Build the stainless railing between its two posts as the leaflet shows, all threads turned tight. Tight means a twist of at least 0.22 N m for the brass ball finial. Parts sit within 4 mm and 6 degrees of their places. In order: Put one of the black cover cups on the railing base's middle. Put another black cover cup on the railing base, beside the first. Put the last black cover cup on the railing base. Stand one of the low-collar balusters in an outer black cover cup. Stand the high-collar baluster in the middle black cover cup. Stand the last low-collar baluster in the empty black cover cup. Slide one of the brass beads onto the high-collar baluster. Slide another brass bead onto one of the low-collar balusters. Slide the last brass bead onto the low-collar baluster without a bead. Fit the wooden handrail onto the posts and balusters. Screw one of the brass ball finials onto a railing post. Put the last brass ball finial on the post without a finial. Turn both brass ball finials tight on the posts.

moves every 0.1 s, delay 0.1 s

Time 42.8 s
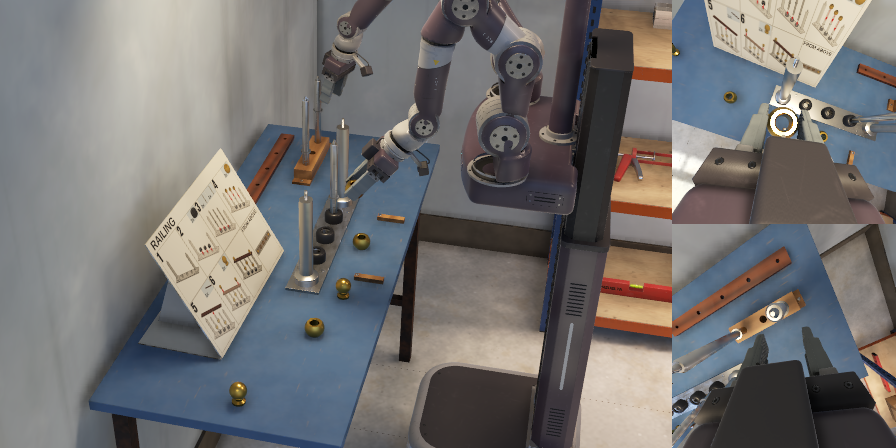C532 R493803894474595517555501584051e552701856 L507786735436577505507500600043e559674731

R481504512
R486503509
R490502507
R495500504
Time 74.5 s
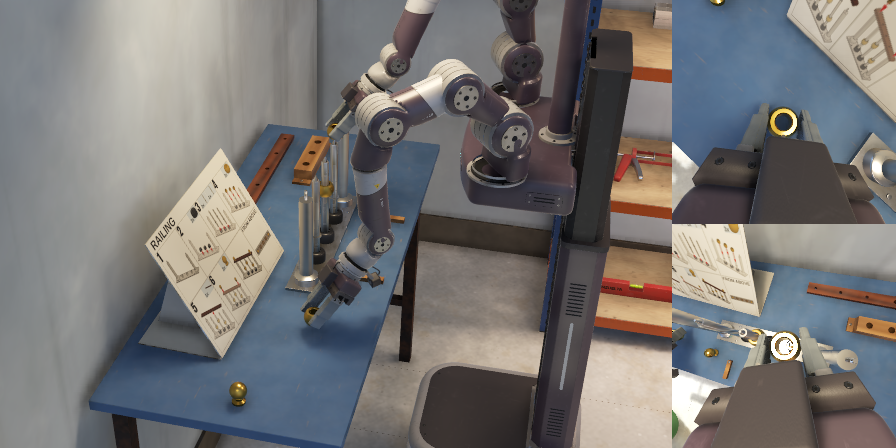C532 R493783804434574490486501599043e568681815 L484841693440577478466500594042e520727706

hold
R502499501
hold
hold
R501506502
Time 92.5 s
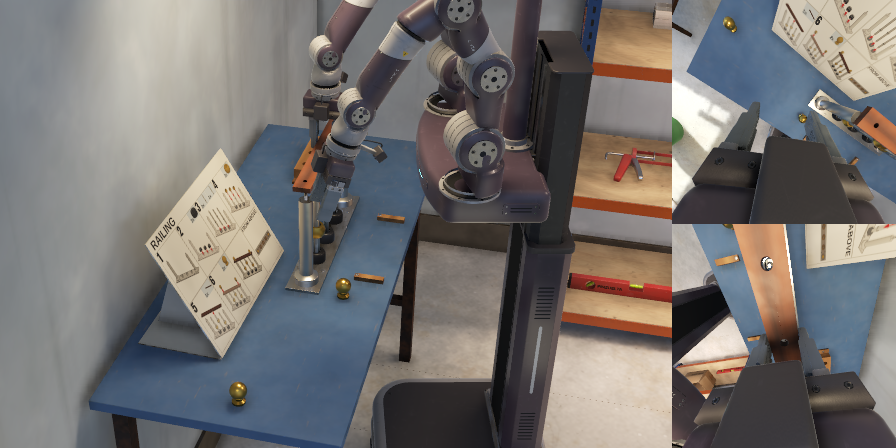C532 R489783783496600498403497526040e536674798 L490775698470595494482500598066e551667710

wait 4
R501499502 L501499502
hold
hold
hold
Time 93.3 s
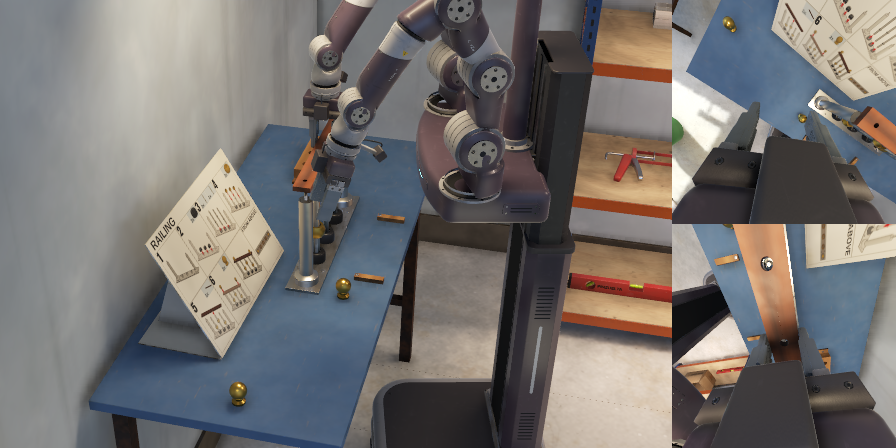C532 R489783783496600498403497526040e536674798 L490775698470595494482500598066e551667710

R502502500
R502505501
R502506501
R501505501
R501505500
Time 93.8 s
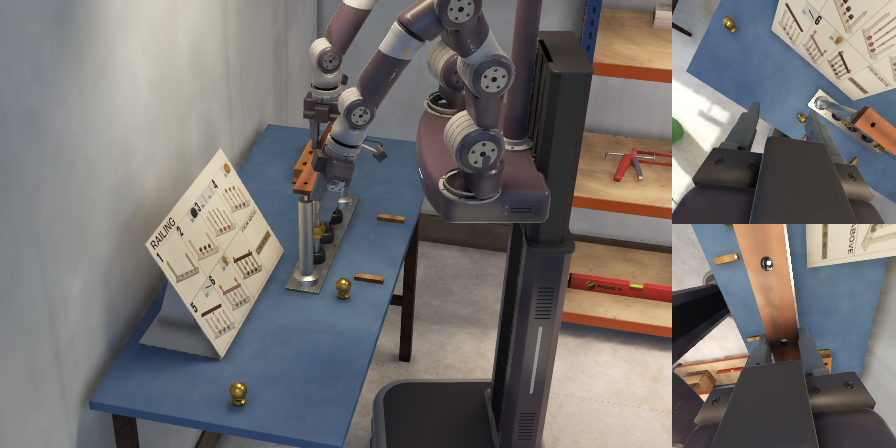C532 R490785784496600498403497526040e535675798 L490775698470595494482500598066e551667710

R501505500
R501506500
R501508501
R501509501
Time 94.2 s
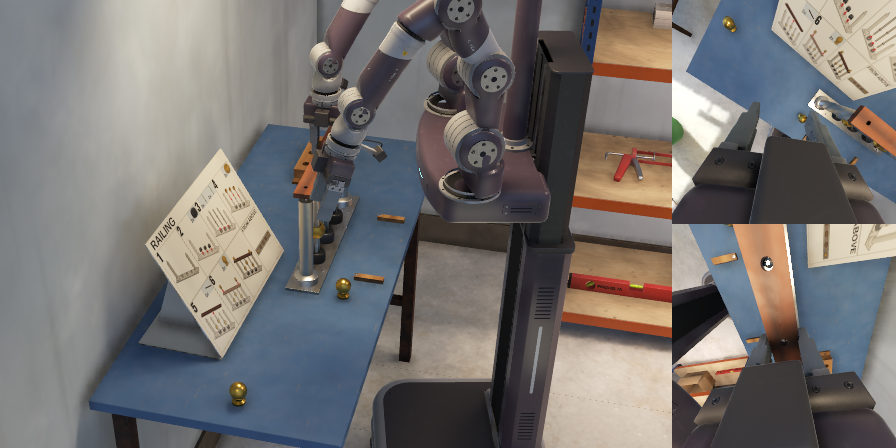C532 R489788783496600498403497526040e533676797 L490775698470595494482500598066e551667710

R501508500
R500506500500500501500
R501505501
hold
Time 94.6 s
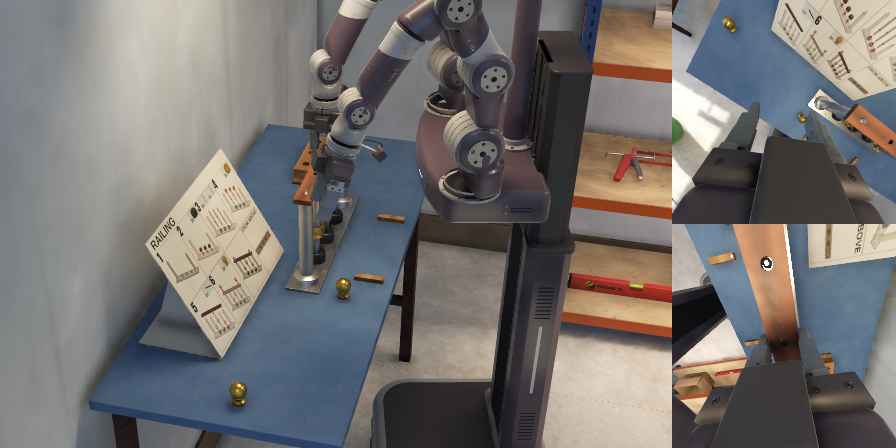C532 R489792783496600498403496526040e531678796 L490775698470595494482500598066e551667710

hold
hold
R501501500500500500520 L501499501500500500494
hold
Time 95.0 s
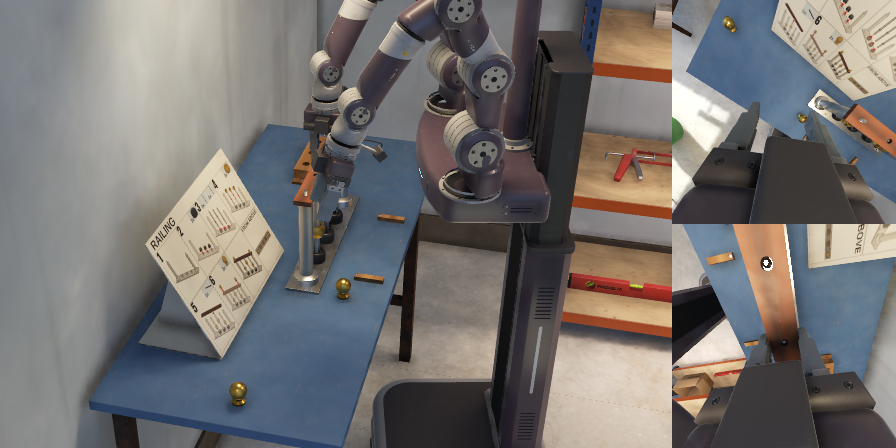C532 R489792783495600498403496526040e530678796 L490775698470595494482500598066e551667710

hold
hold
R502491499 L497505494500498500500
R505478496 L491513483500495500500
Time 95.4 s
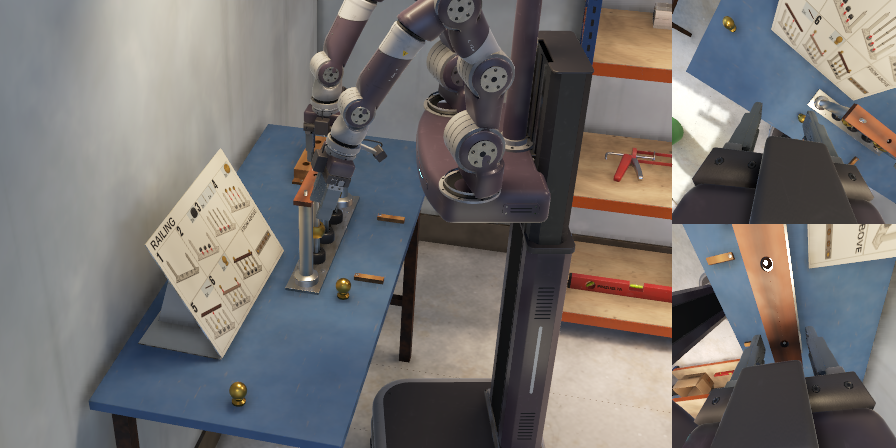C532 R489792783496600498403496526060e530679796 L490775698470595494481500598060e551667710

R510475487500501500500 L484522473500492501500
R517482476500502499500 L480528467500491502500
R522493466500502499500 L478532464499491502500
R524502458500502499500 L478533462499492502500
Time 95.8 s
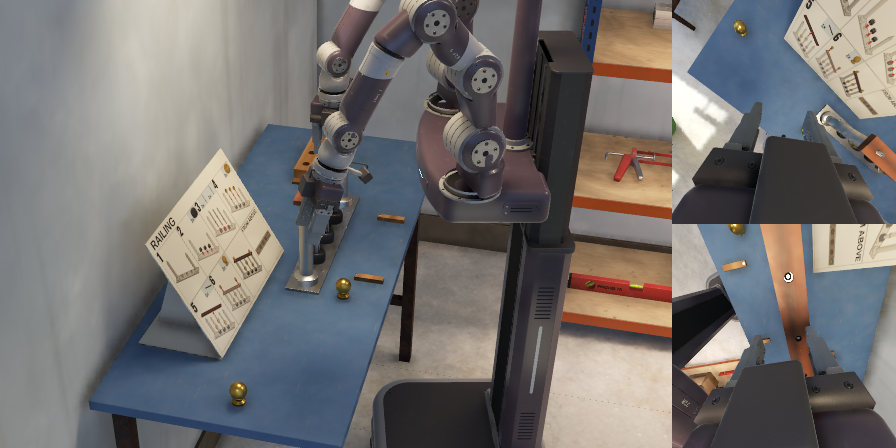C532 R494784776496600498404496527060e537674795 L482785687470595491470500596060e539672705

R522511454499503499500 L479533463499492502500
R518520454499505499500 L479533463499493502500
R512530459499507499500 L479534465499494501500
R507538464499508499500 L480535465499494502500
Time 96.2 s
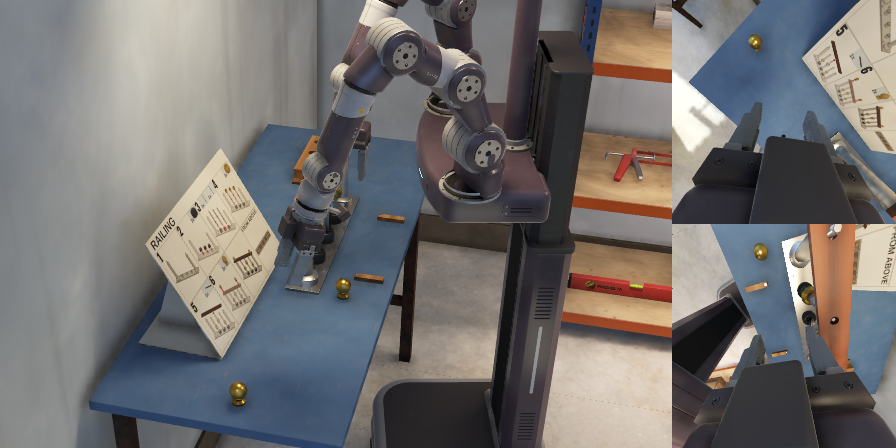C532 R502790756497600498406497533060e538677785 L472799672470595488461500592060e523683695

R504543467499509500500 L480536465498494502500
R502546469499510500500 L480536466498495502500
R500546469499511500500 L481536467499495502500
R498546470499511500500 L481536468499495502500
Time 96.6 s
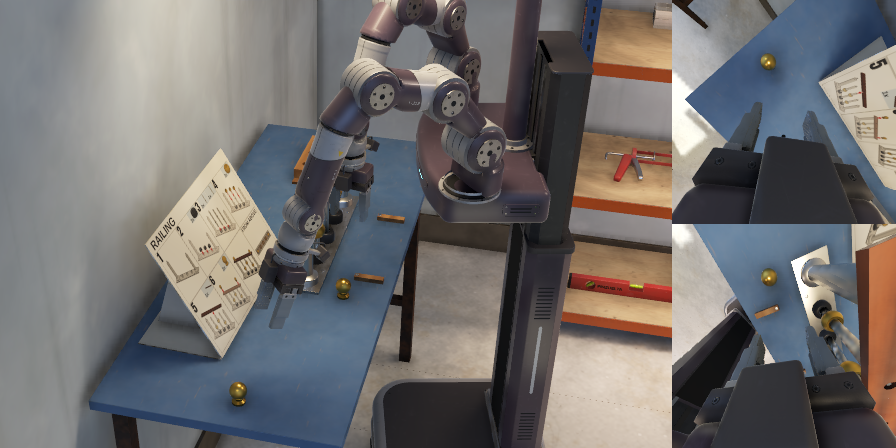C532 R503809742498600498411499545060e530690770 L463815657470594484454500589060e512699684

R496545471499512500500 L482535469499496502500
R494543472499512501500 L483533472498497502500
R495537477499510501500 L485528476498497501500
R496527483499508500500 L489521483499498501500
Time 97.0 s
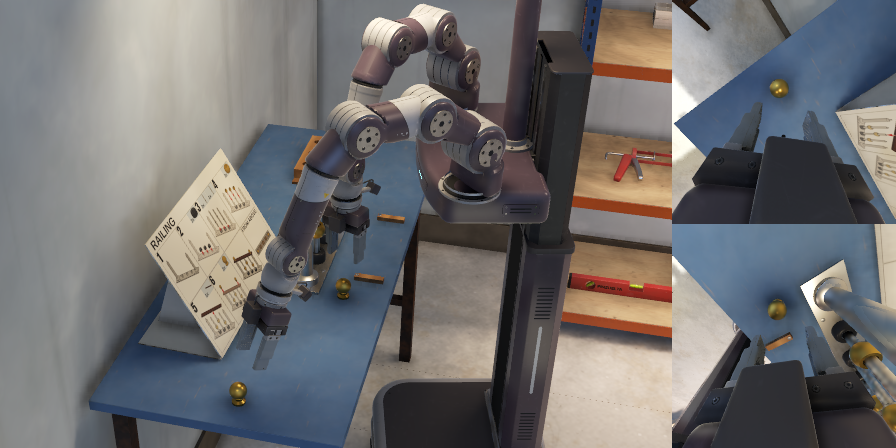C532 R501827729498600498419499559060e525708757 L455831645469593482449500586060e506716676

R498516490499505500500 L494512489
R500507496 L498503496499499501500
L500499500
hold
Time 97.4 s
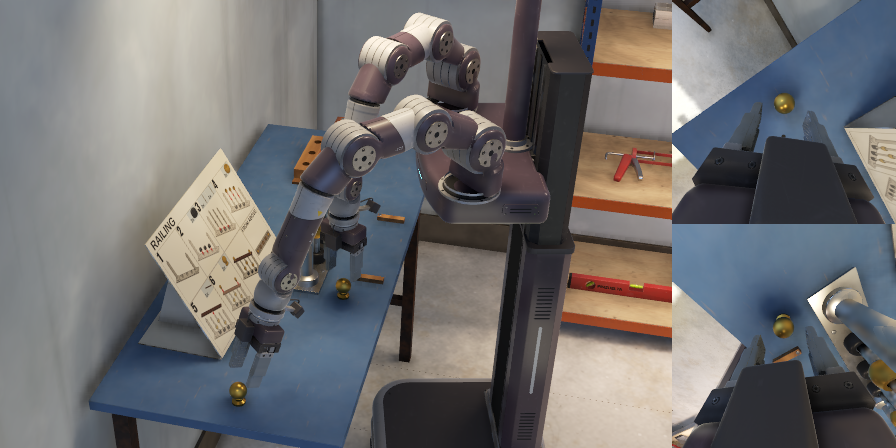C532 R500834725498600497423500564060e523716753 L452835641469593481447500585060e504724673

hold
hold
R501511500
R501521500
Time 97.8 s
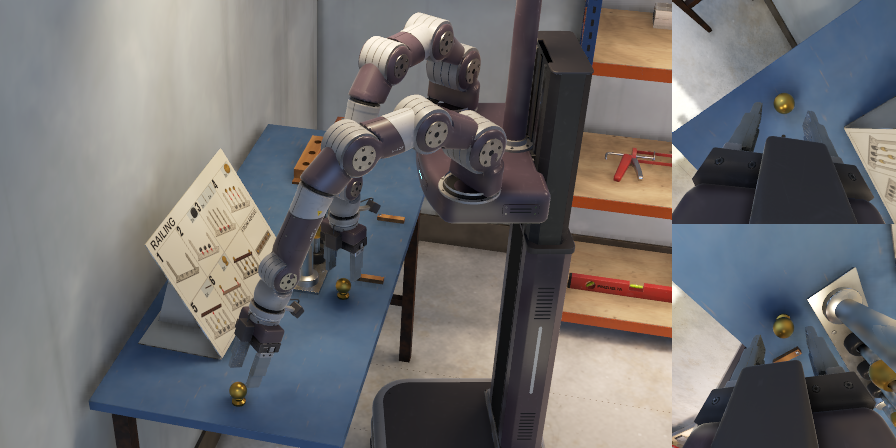C532 R500834725498600497423500564060e523716753 L452835641469593481447500585060e504725673

R501523501
R501519501499500501500
R501516501
R501512501
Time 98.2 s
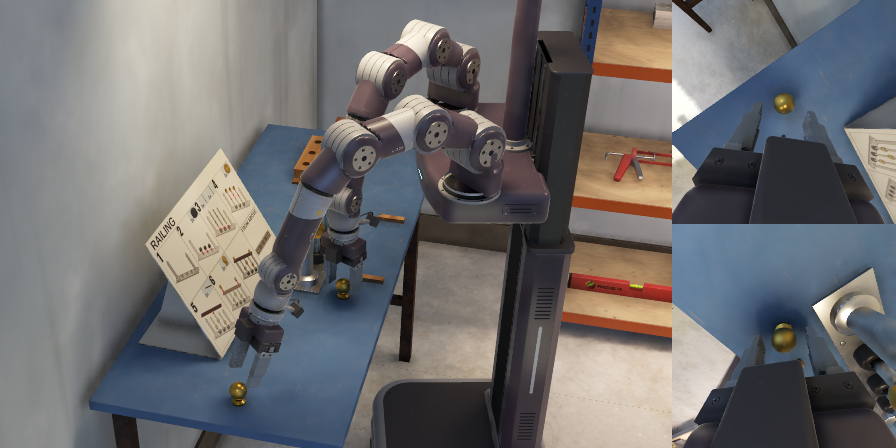C532 R500844725498600497423500564060e522724751 L452835641469593481447500585060e504725673

R501506501
hold
hold
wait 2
R500499501500500500460
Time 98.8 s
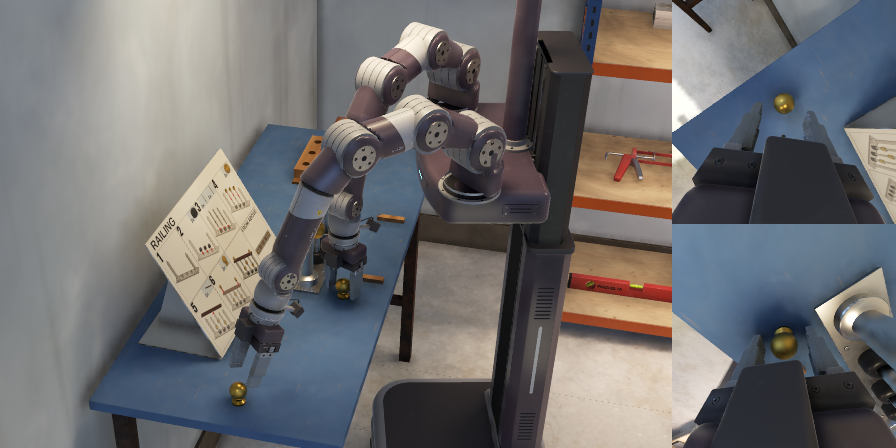C532 R500846725497600497423500564060e522727751 L452835641469593481447500585060e504725673

R500499501500500500460
R501499501500500500460
R501499501500500500490
R502491503500498500490 L499504500
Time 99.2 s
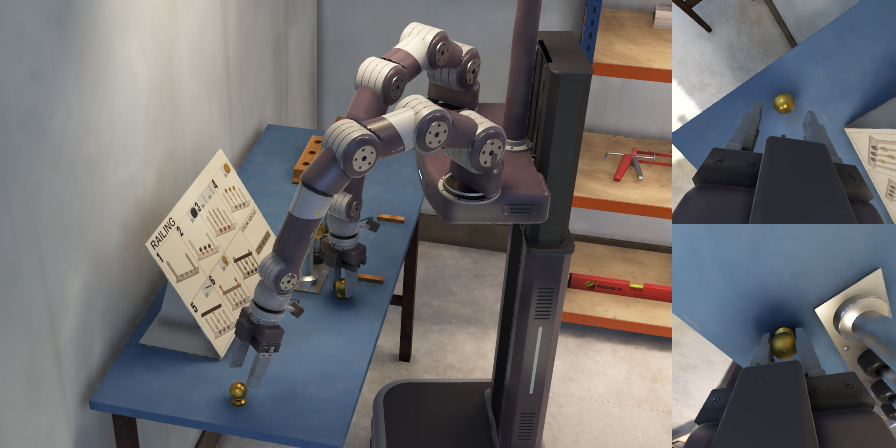C532 R500846725497600497423500564034e521727751 L452835641469593481447500585060e504725673

R503476508500494500490 L496514497
R505466515500489500500 L493519496
R507466523500485500500 L494519496
R509470527501482500500 L495516497
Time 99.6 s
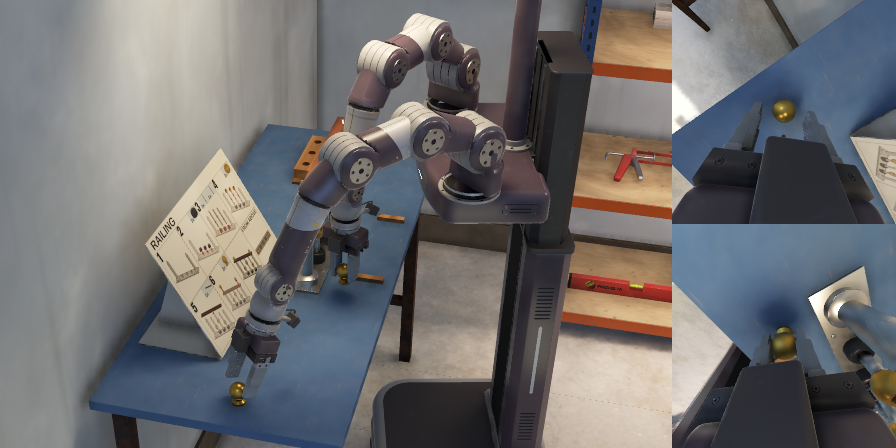C532 R501836729497600496416500555034e523718754 L450842639470593481447500585060e503731673

R509473528501481500500 L496512498
R508476529501481500500 L498507499
R508477530501481500500 L499502500
R507476531501481500500
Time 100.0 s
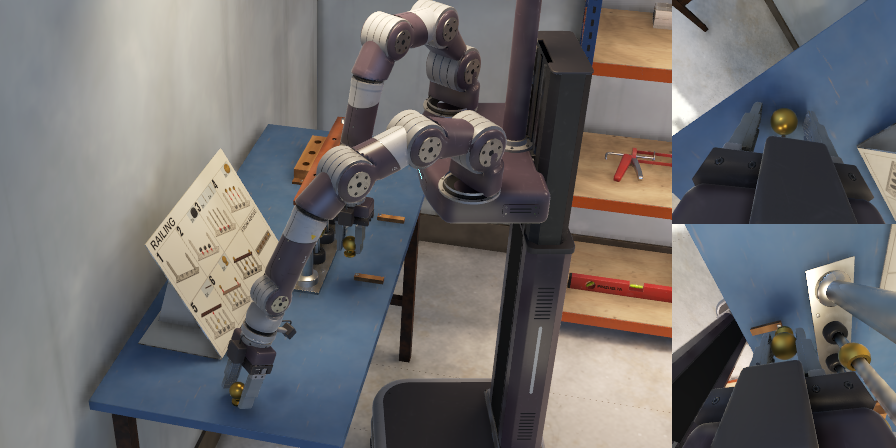C532 R504826741497600497405498530034e525706761 L448847638469593481447500585060e502738672

R507475532500480500500
R507474533500480500500
R507472535501481500500
R506471536501481500500
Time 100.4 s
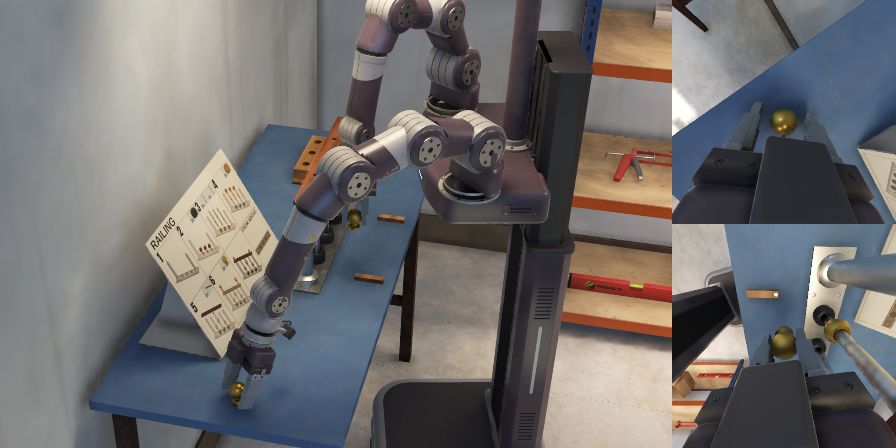C532 R507815754497600496400497502034e527695771 L448847638469593481447500585060e502738672

R505471538501481500500
R504470539501481500500
R504469540501481500500
R503468541501481500500
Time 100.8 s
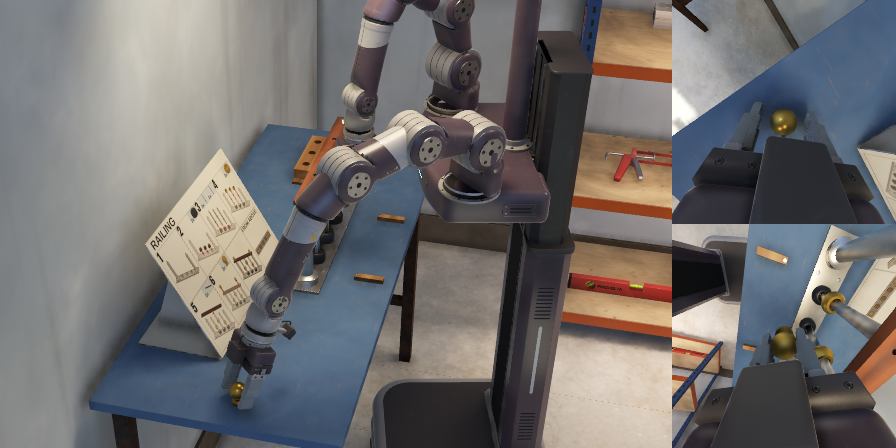C532 R508803770496600497403496475034e533683784 L448847638469593481447500585060e502738672

R501467543501481500500
R499468546501482500500
R498470548502483500500
R496472548502484500500
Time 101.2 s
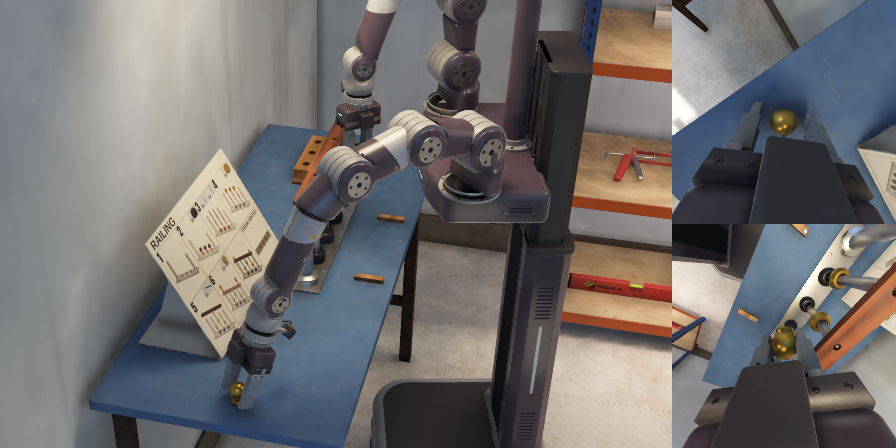C532 R508790789496600498414495450034e543673799 L448847638469593481447500585060e502738672

R494475549501484500500
R492477550501484500500
R490477550502484500500
R489478547502485500500
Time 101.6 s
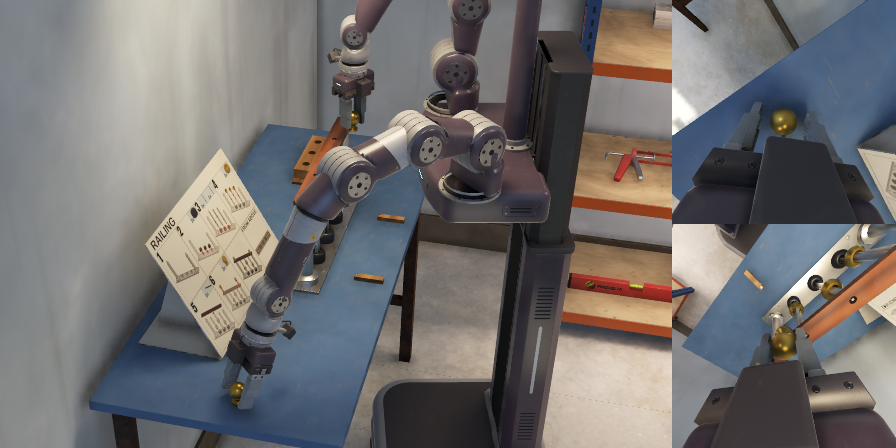C532 R505779810496600499427497431034e551669808 L448847638469593481447500585060e502738672

R489481541501486500500
R491485533501488500500
R494489523501491500500
R497494514501494500500
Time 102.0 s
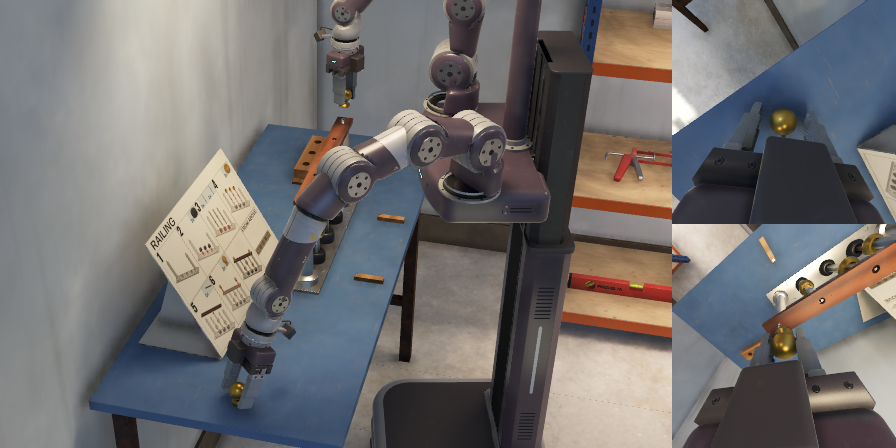C532 R501772826496600501441499419034e553668812 L448847638469593481447500585060e502738672

R499497507
hold
hold
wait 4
L501499501500500500460
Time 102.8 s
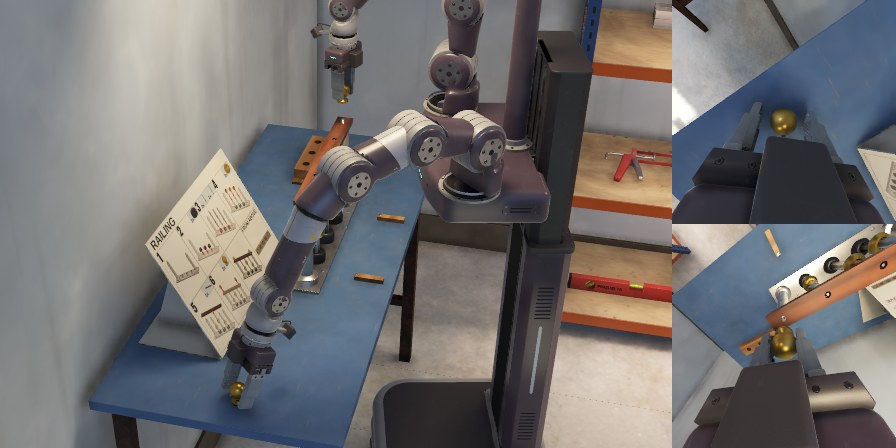C532 R501771829497600502444500417034e552668813 L448847638469593480447500585060e502738672

L501499501500500500460
L501499500500501500460
hold
R502504500 L502491503
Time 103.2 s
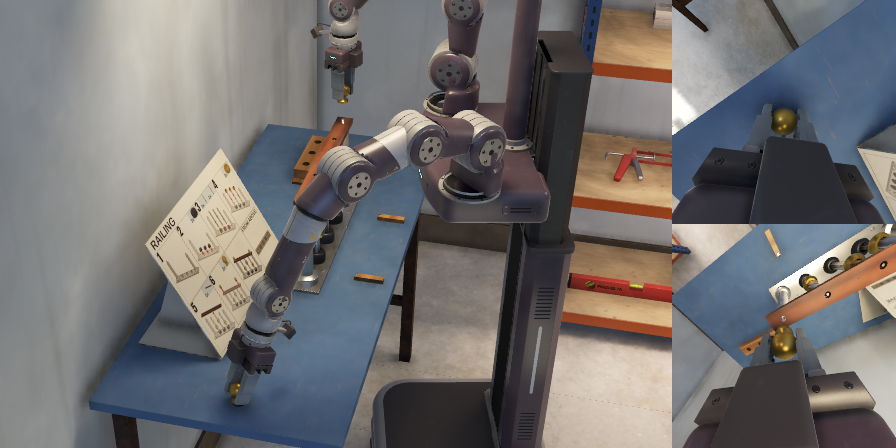C532 R501771829497600502444500417034e552668813 L448847638469593481447500585033e502738672

R503514500 L503476509
R503521500 L506463518500502501500
R502523501 L510459531500505500500
R502518502 L513461540500507500500
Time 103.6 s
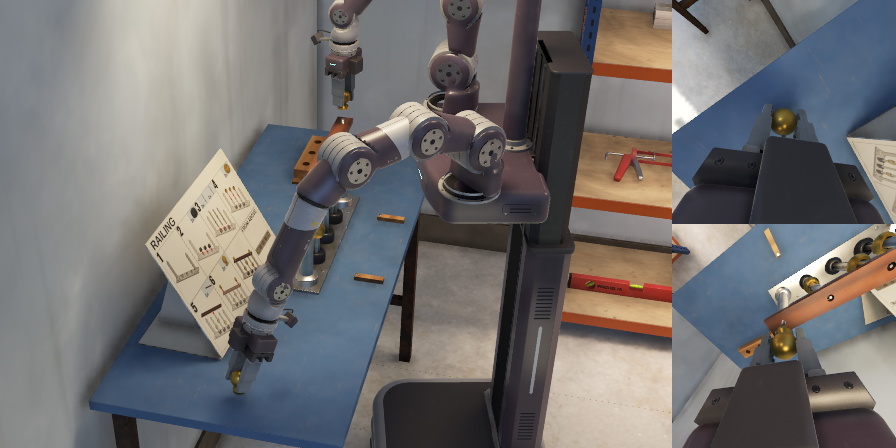C532 R501777828497600502444500417034e549669814 L449839642468593481448500586033e502729674

R502511501 L514464544500507500500
R501506501 L514467546500507499500
R501505500 L514468546500508499500
R501505500e496501501 L514469547500509499500e517469529
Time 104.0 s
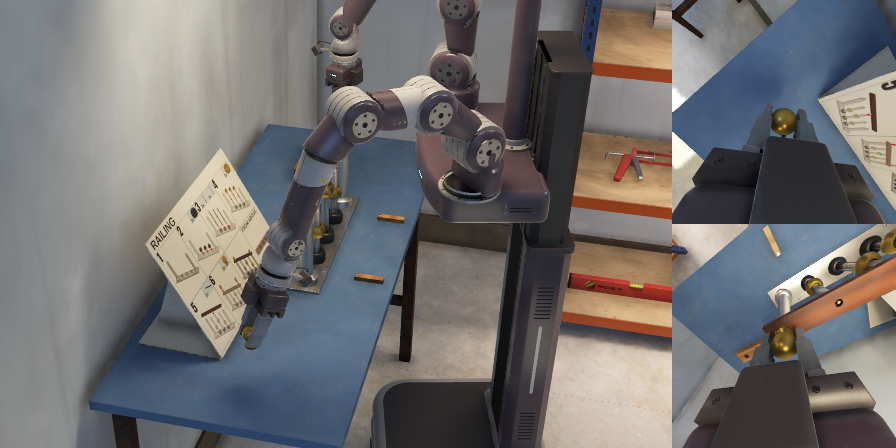C532 R501783828497600502444500417034e544671815 L455824659466593484457500590033e505710683

R501506501e492501502 L514469548501509500500e521472531
R501504501 L515469549501510500500e521472530
R501502501 L514469549500511500500e520471529
L514471550501511499500
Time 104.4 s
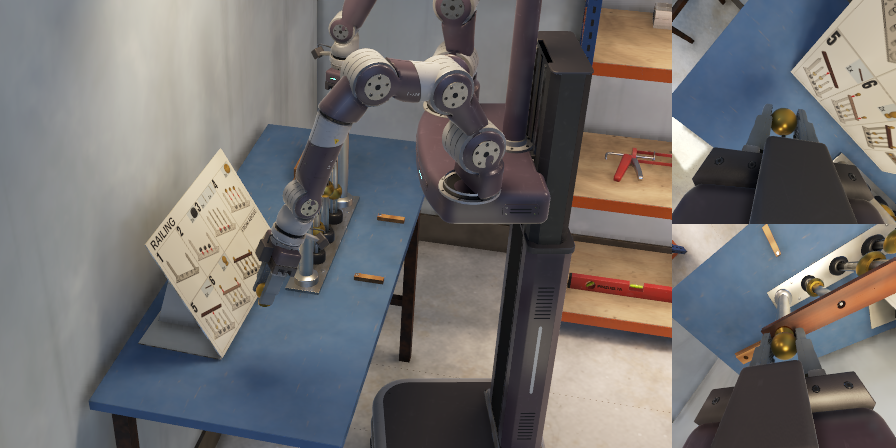C532 R501785828497600502445499417034e542672816 L461811678465593488469500595033e513697695

L514471551501512499500
Re500501501 L514471552500513500500e522474526
L515470552500513500500e523475525
L514470552500514499500
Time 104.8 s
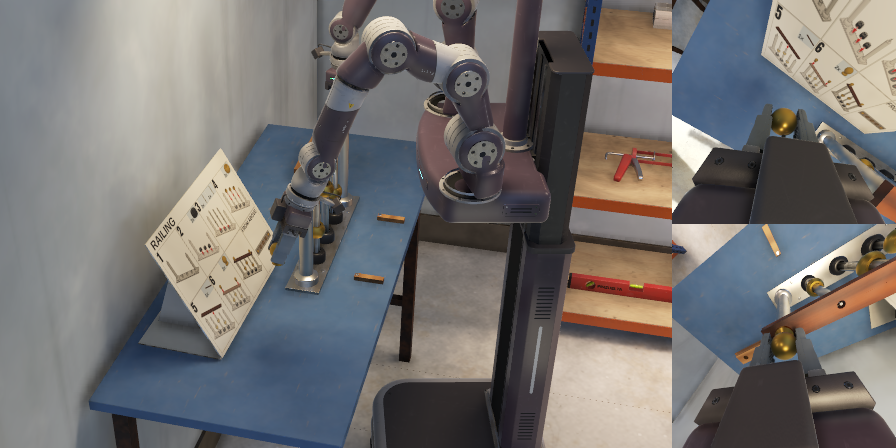C532 R501785828496600502445499417034e542672816 L468800698463593494486501599033e522686706

L514470552500514499500
R501502501500499500500 L515471553500515500500
L516472554501516500500
L515476551501515500500
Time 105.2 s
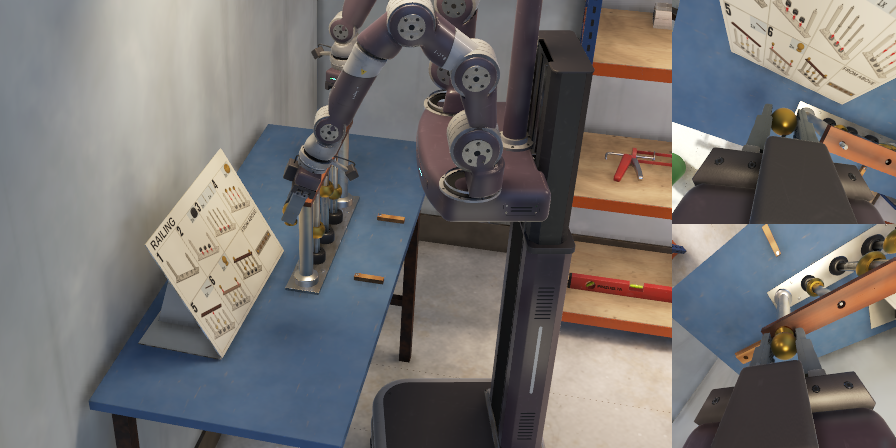C532 R501785828496600502445499417034e542671816 L474788717463593501506501600033e533676715

L514482546501514500500
L512489538501512499500
L509494528501509499500
L505496518500506500500
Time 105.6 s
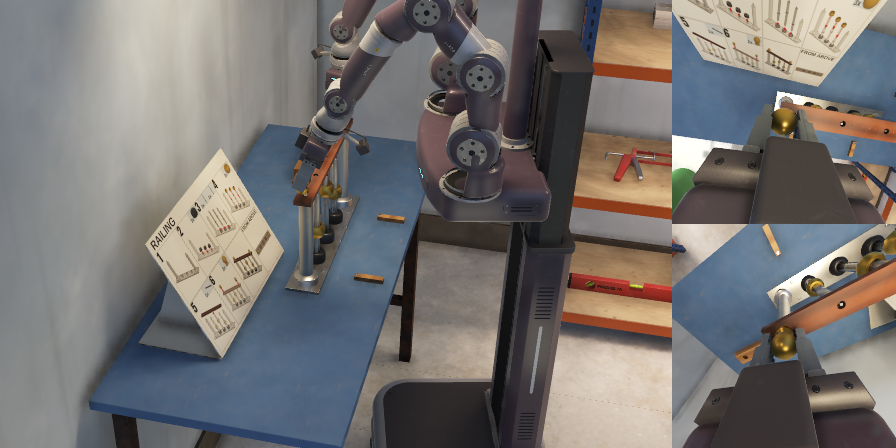C532 R501785828496600502445499416034e542671816 L480781735464593509525500597033e542672720

hold
hold
L501499501
hold
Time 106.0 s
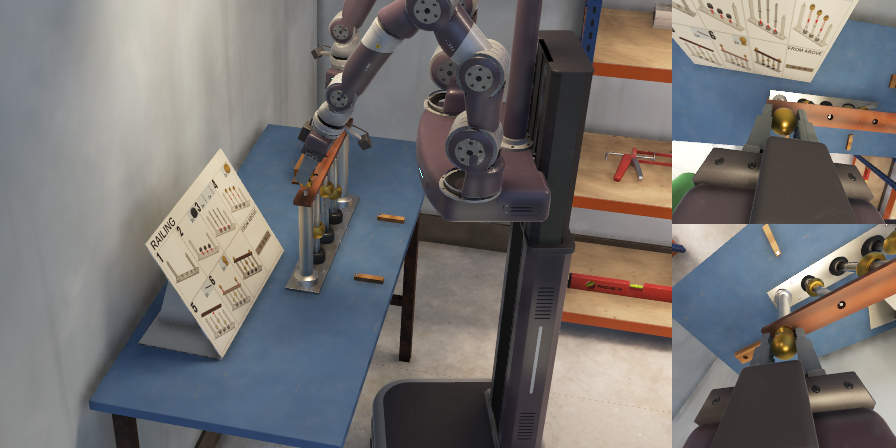C532 R501785828496600502445499416034e542671816 L481780740465593511530500595033e542672721

hold
hold
hold
L500504501
L500508501
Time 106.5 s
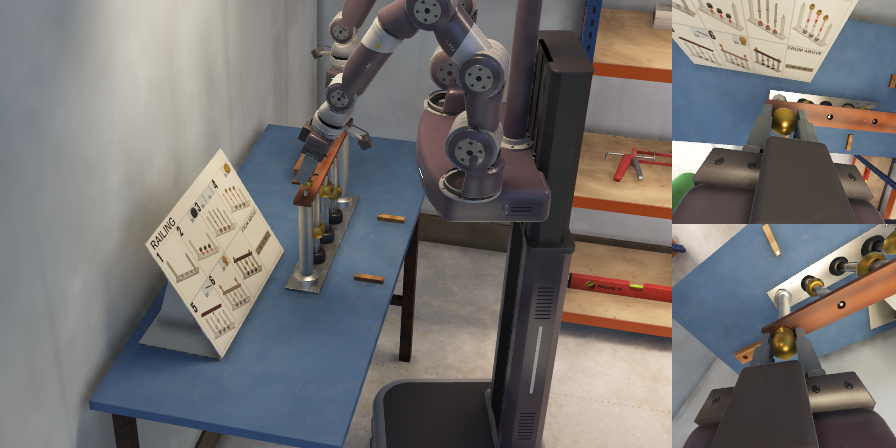C532 R501785828496600502445499416034e542671816 L481780740465593511530500595033e543672721

L500508501
L500505500
L500505500
L501505500
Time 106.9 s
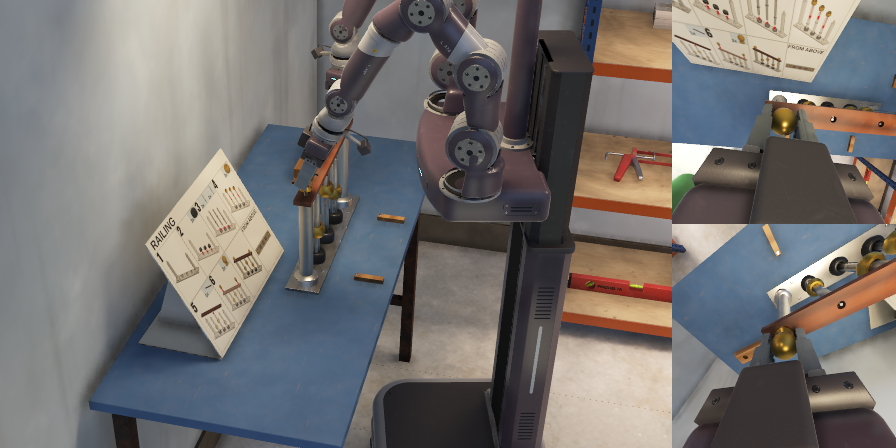C532 R501785828496600502445499416034e542671816 L481784740465593511530500595033e540674722

L501506501
L501506501
hold
hold
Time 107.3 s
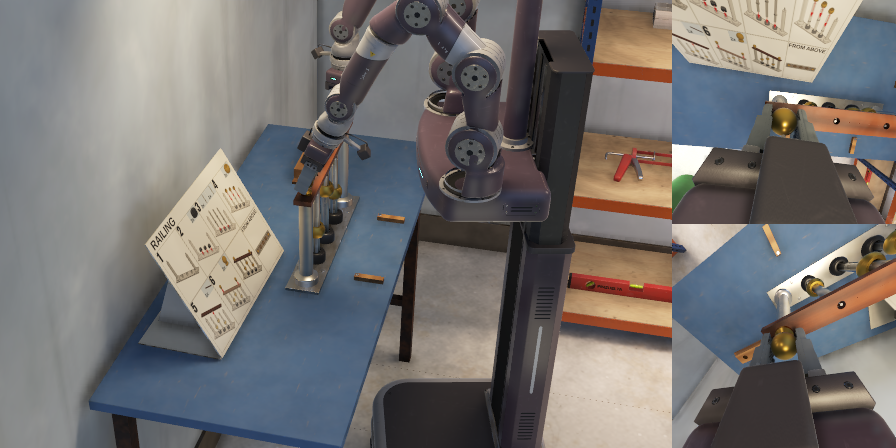C532 R501785828496600502445499416034e542671816 L481786740465593511530500595033e538675722

hold
L501502501500500500517
hold
hold
hold
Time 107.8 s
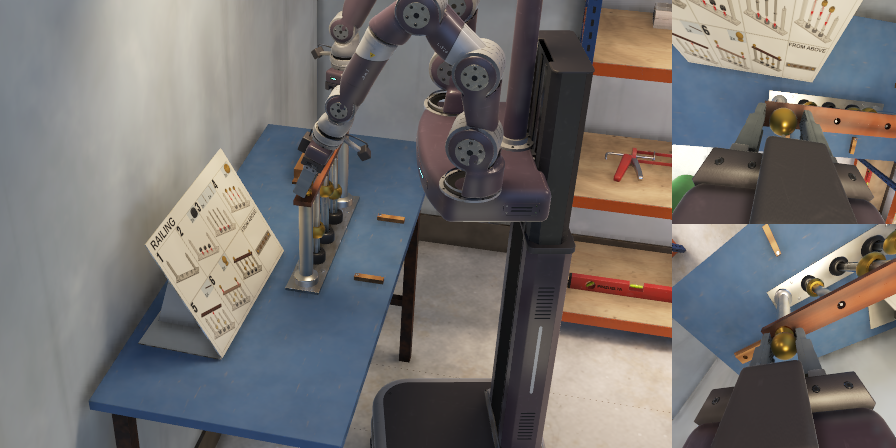C532 R501785828496600502445499416034e542671816 L481787740465593511530500595050e538675723

L501499500501495498500
L501499500504487495500
L501499500507477493500
L501500500509467492500
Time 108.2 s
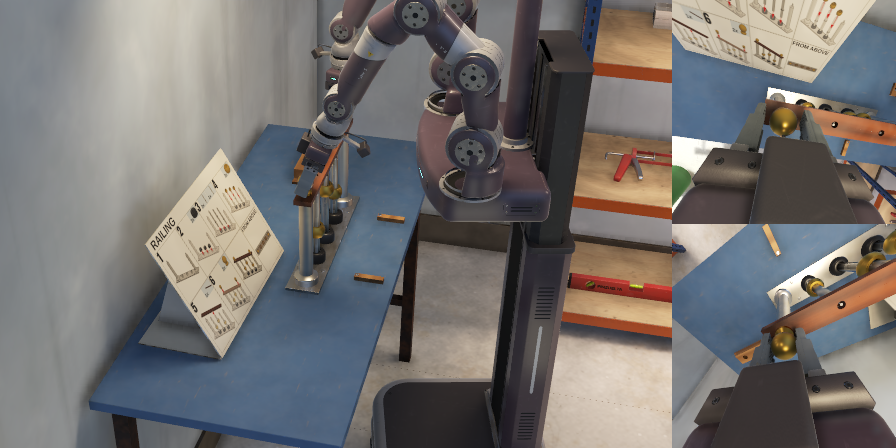C532 R501785828496600502445499416034e542671816 L481786740468594510518495598050e537675723

L501500501510461491500
L501499501510459491500
L501499500510459492500
L501499500509458492500
